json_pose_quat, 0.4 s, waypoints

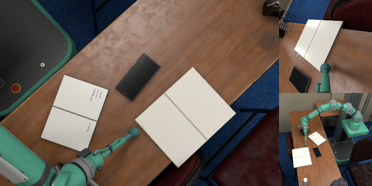R 202 -701 22, 70 -10 -70, -63 -55 -55, 40. Camera 227 -681 898, 8 6 -100, 73 -68 1
{"arm": {"position": [0.202, -0.701, 0.022], "rotation": [0.141, -0.804, 0.453, -0.358], "gripper": 0.040}}

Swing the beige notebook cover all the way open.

{"arm": {"position": [0.178, -0.700, 0.087], "rotation": [0.100, -0.752, 0.537, -0.370]}}
